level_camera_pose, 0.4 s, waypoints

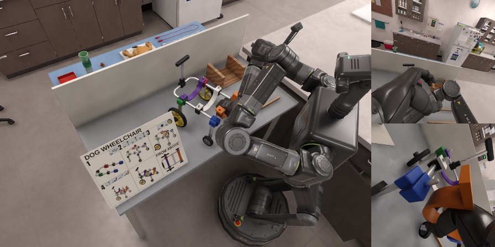R 251 1024 827, 26 93 27, -77 3 64, 31, tips 14 23 124, 24 67 125, 6 71 125, -10 43 56, -22 42 51. L 351 581 804, 50 61 61, 77 0 -64, 48, tips 15 -15 124, 24 -79 125, 6 -79 126, -10 -40 66, -22 -39 60. Base. Camera 1179, 3 81 59, 100 -3 0
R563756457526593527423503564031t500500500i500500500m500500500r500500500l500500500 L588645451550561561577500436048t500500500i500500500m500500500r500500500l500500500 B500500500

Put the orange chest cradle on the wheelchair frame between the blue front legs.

R563759457537588531423510563017t501527491i498489497m500486496 L588645451550561561577500436049
